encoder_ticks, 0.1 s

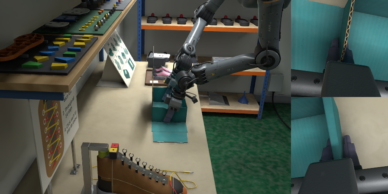R joints 31 25 -90 82 -11 -54 94, 397 -61 28, 43 5 -90, 10 -100 -1, 19. L joints -16 -9 -9 87 23 -51 -11, 374 160 19, 32 3 -95, 8 -100 0, 6. Torso joints 693. Base. Camera 330 1507 739, 10 -91 -41, -99 -12 1
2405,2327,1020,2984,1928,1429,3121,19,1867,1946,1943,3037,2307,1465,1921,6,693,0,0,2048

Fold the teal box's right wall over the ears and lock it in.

2409,2315,982,2956,1981,1437,3110,19,1863,1944,1948,3023,2297,1483,1927,18,691,0,0,2048
